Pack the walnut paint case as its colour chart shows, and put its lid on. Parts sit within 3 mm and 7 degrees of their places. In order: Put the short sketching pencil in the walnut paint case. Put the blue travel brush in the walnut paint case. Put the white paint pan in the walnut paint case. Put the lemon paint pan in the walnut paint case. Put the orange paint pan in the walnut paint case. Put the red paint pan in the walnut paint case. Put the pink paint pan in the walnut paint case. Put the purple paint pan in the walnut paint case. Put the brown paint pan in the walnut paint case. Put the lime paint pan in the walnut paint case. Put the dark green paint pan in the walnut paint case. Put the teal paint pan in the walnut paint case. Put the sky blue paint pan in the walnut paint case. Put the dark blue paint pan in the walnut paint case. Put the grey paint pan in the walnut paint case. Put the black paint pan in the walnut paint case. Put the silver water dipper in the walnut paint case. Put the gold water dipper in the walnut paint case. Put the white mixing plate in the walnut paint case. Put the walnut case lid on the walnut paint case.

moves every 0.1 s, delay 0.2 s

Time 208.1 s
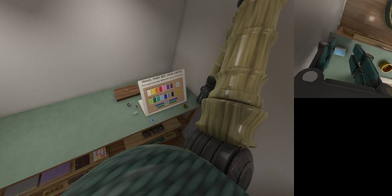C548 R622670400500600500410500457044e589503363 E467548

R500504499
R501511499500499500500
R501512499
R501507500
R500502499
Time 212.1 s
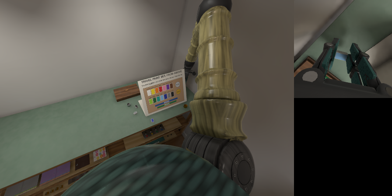C548 R589664458500600499454499411029e564519381 E467548

R464499534501465501500
R459497534501466501500e495518508
R456496532501468501500e491519509
R459498528501474500500e487519509
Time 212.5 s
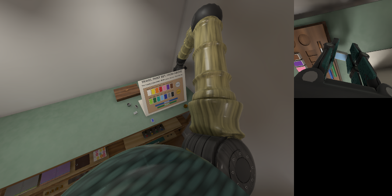C548 R574664474500600500505499400029e561527385 E467548

R464502523501482500500e487520509
R475507515500490500500
R486510508
R494507503
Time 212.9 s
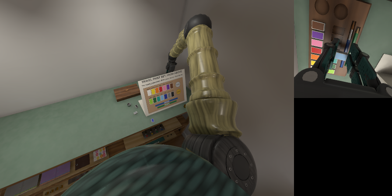C548 R557665485501600500539499408029e556536389 E467548

hold
hold
hold
hold
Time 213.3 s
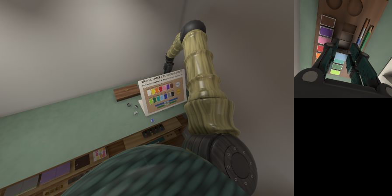C548 R555667487500600500540500408029e555538390 E467548

hold
R500503499
R500506499
R499507499
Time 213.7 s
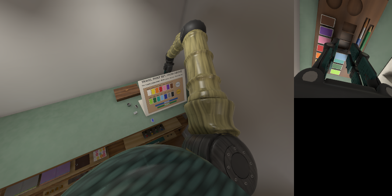C548 R555668487500600500540500408029e555538390 E467548

R499506500
R500504500
R500503499
hold
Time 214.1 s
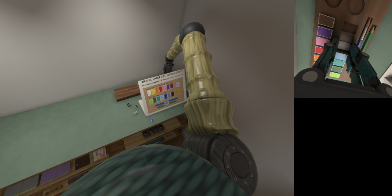C548 R555671487500600500540499408029e554541391 E467548

hold
hold
R500500500500500500510
R500500500500500500506
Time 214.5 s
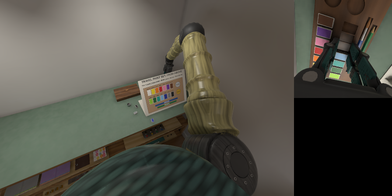C548 R555671487500600500540500408029e554541391 E467548

hold
hold
R499498499
R499493499
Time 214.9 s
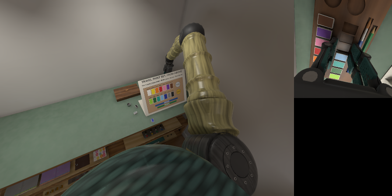C548 R555671487500600500540500408035e554541391 E467548

R499486498500500500509
R497474492
R494464484
R491454476
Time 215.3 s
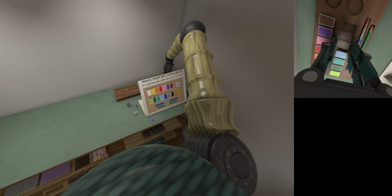C548 R555666485500600500540500408044e555535389 E467548

R488450470500500500500
R488448467
R488449465e500447471
R488451464e500449469
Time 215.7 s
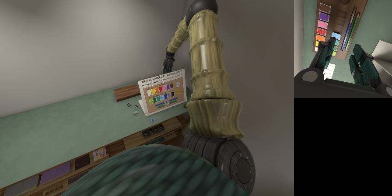C548 R550646474500600501540501408044e554513380 E467548

R488451463e498452467
R487452462e496454465
R487452461e496456463
R487454461e496458462
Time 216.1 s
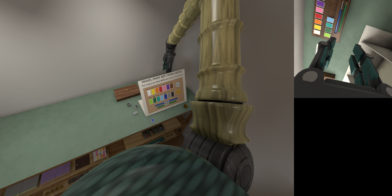C548 R545625459500600501540501408044e554491365 E467548

R488456459e496461460
R488460455e496462457
R488464450e496464455
R489473446e497468456
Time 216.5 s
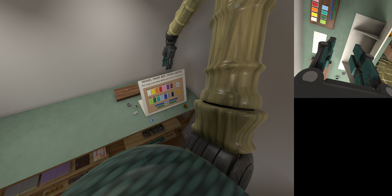C548 R540607441500600501540501408044e552474347 E467548

R490482442
R492496442
R491508442
R490521444
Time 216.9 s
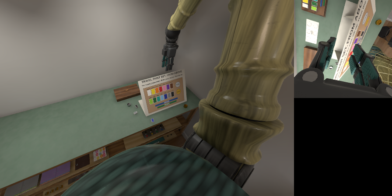C548 R536599418500600501540501408044e551461329 E467548

R489529448e492494490
R488536452e490499500
R487539457499501500500e485503507
R485543459499503500500e480507514
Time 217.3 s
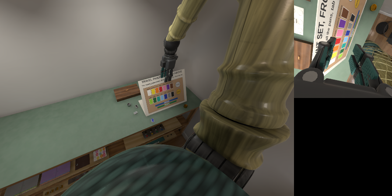C548 R532611395500600501540501408044e546458323 E467548

R484544462500505500500e477511520
R485545464500506500500
R485546464500507500500
R486547465500507501500
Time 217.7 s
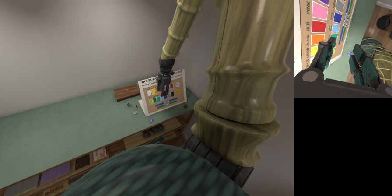C548 R525631379501600500534500406044e536463331 E467548

R485548466500506501500
R486548469500506500500
R486548470499506500500
R487543474500504501500
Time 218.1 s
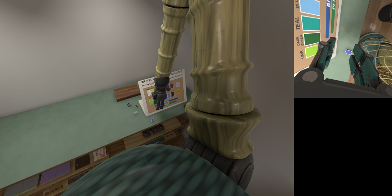C548 R519652364501600500524500403044e522475347 E467548

R490538479500502501500
R494529486
R496520492
R498510496
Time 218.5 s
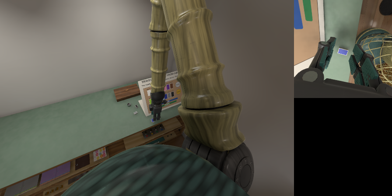C548 R515668355500600500520500402044e513490360 E467548

hold
hold
hold
hold
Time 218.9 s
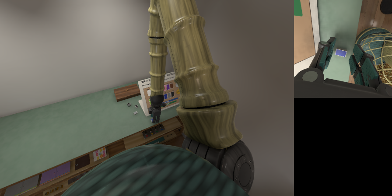C548 R514671354500600500520500402044e513493363 E467548

hold
R500500501
hold
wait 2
R500507500
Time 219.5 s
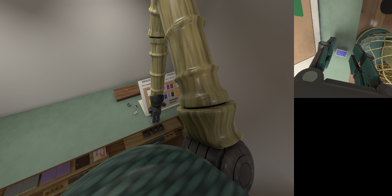C548 R514671355500600500520500402044e513493363 E467548

R500514500
R500512500
R500505500
R500501499
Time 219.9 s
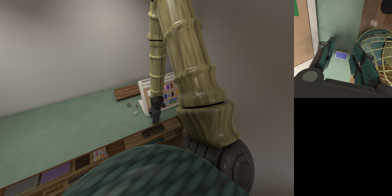C548 R514675355500600500520500402044e513498366 E467548

hold
hold
R500500500500500500479
hold
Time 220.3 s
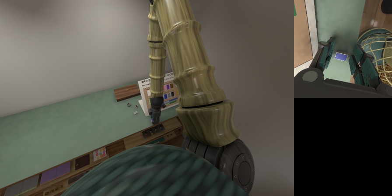C548 R514676355500600500520500402044e513498366 E467548

hold
hold
hold
R500500500500500500492
hold
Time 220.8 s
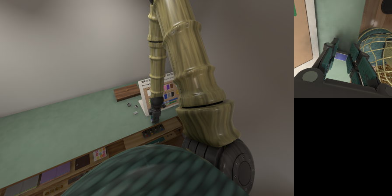C548 R515675355500600500520500402029e513498366 E467548

hold
R500495500
R500488501
R503476506500499500500
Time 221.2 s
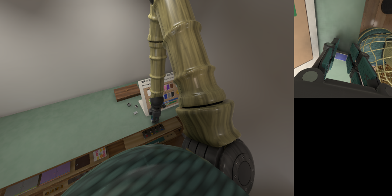C548 R515675355500600500520500402029e513497366 E467548

R506464514500498500500
R511455522500498500500
R513451528500497499500
R514449531500496499500
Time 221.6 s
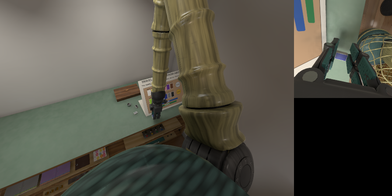C548 R517661361499600500522500403029e520483355 E467548

R514451532500496499500e528465461
R514452534500496500500e531471464
R516452536500495500500e527475467
R515452536500495499500e524480470
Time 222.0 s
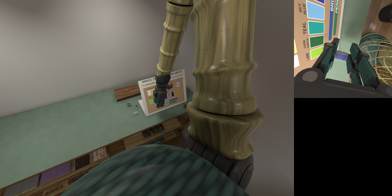C548 R524639374499600500528500404029e533467338 E467548

R513453536500495499500e523484474
R513454539500496499500e521488479
R514456540500496500500e519492485
R513458543500496500500e518496491
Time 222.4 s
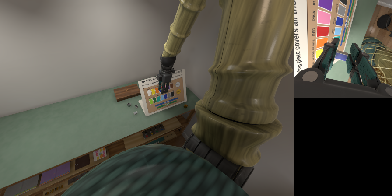C548 R530618390500600500535500406029e544460327 E467548

R512460546500497500500e516500498
R511467550500498499500e511505508
R510475554
R509489558
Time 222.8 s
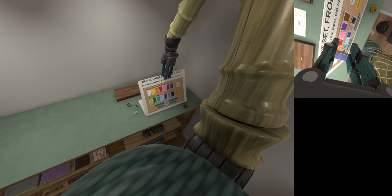C548 R535601409500600500539500408029e551459325 E467548

R508503560
R509518558
R510528554e505533547
R511536549
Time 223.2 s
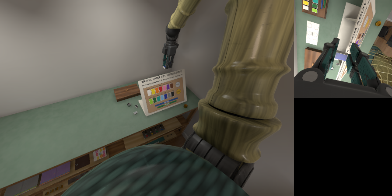C548 R540601434500600499539499408029e552469341 E467548

R512541546
R513544543
R513545540
R514546539
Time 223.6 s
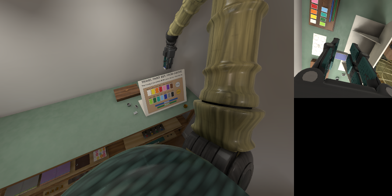C548 R545618454500600499539499408029e553486360 E467548

R515547538e509548535
R515548537
R516549536
R516550535
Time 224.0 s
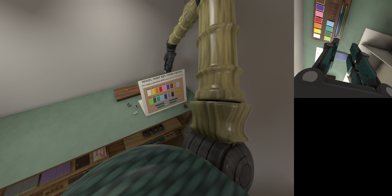C548 R551637470500600499539499408029e556506375 E467548

R515548533
R514545528
R512539523
R507530515
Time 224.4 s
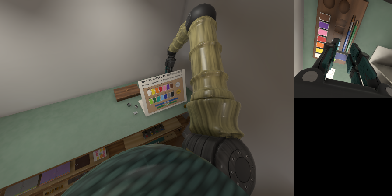C548 R558657484500600498539498408029e557530387 E467548

R504522508
R501511503
hold
hold
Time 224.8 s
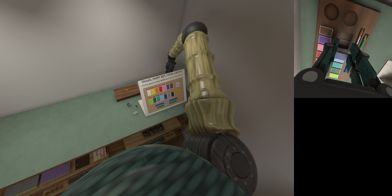C548 R560667489500600499539499408029e557541390 E467548

hold
R499503499500499500500
R499507499
R499508499
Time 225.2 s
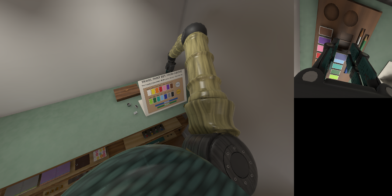C548 R560668489500600500540500408029e557541390 E467548

R499506500
R499505499
R500503499
R500503499
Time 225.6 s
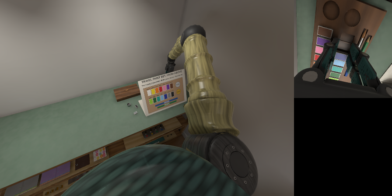C548 R560671489500600500540500408029e557543391 E467548

hold
hold
hold
R499499499501500500510
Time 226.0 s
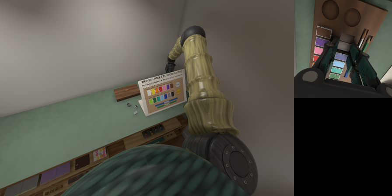C548 R560671489500600499540499408029e557544391 E467548

R499499499501500500506
hold
R500499500
R500498500
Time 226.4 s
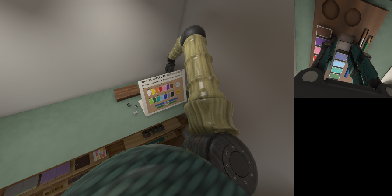C548 R560672489500600500540500408035e557543391 E467548

R500493499
R497487497500500500509
R487482490500502500500
R475481481500506500500e490470492
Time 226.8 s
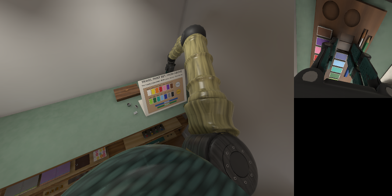C548 R560669489500600500540500408040e557541390 E467548

R462483472500510500500
R454487466500513500500
R450490464499516499500
R452492465499518499500
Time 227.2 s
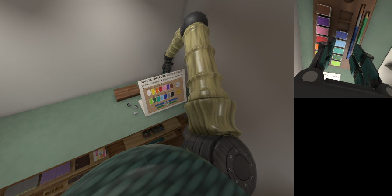C548 R545663478500600501528501404044e548526386 E467548

R451494465499520500500
R451495464499521500500e459477486
R450495464500521500500
R451495465500521500500
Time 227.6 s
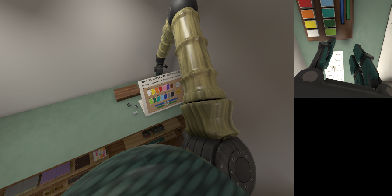C548 R524660463500600500499500400044e530515380 E467548

R450496465499522500500
R450497466499522500500
R451499464500522500500
R452500463500521500500
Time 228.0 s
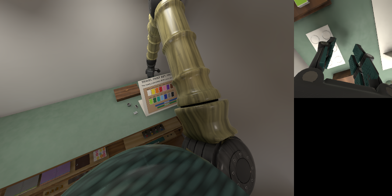C548 R503659448500600500467501406044e509508372 E467548

R453501462499521500500e459493477
R454503461499520501500e461494476
R456504460500519501500e460495474
R458504458500517500500e460496472
